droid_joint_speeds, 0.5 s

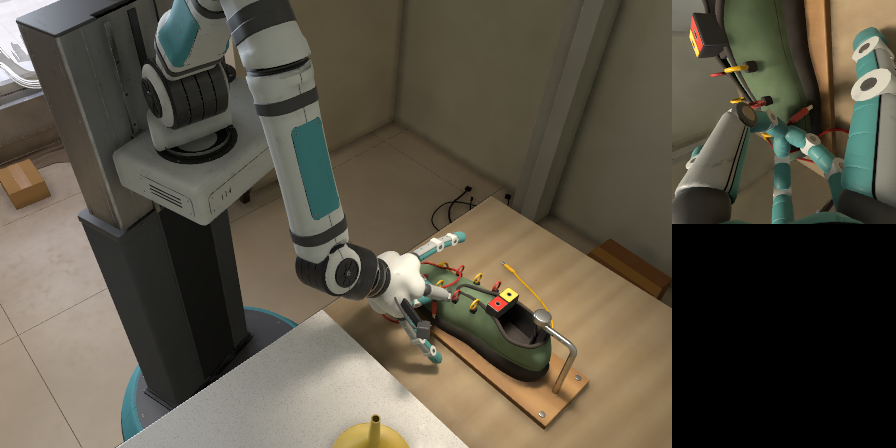R joints 21 32 128 82 49 82, 531 22 75, 39 66 -65, -89 10 -44, 0, tips 0 -7 135, 98 -32 140, 6 5 136, -6 4 135, -98 -32 140. Torso joints 735. Base. Camera 730 -590 825, -39 61 -69, 84 54 0

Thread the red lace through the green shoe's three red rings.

[0.01, -0.03, 0.01, -0.02, 0.01, 0.03, 1.00, 0.000, 0.000, 0.000, 0.003, -0.001, -0.002, 0.000, 0.000, 0.000, 0.000, 0.000, 0.000, -0.002, 0.000, -0.001, 0.000, 0.000, 0.000, 0.000]
